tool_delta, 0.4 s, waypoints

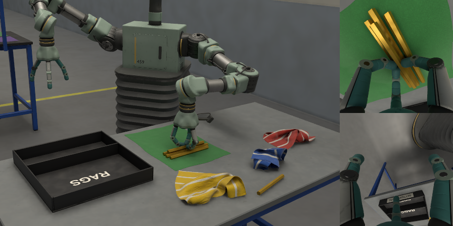R -490 465 1630, 0 100 0, 97 0 -24, 142, tips 0 -82 147, 71 41 147, -71 41 147. L 83 640 1390, 0 100 0, 59 0 -81, 7, tips 0 19 132, 6 -4 132, -6 -4 132. Base. Camera 655, 1 34 94, 100 -4 0

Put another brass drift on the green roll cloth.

R500500500500500500500 L500500501500500500503t500498499i505497499m494497500 B500500500
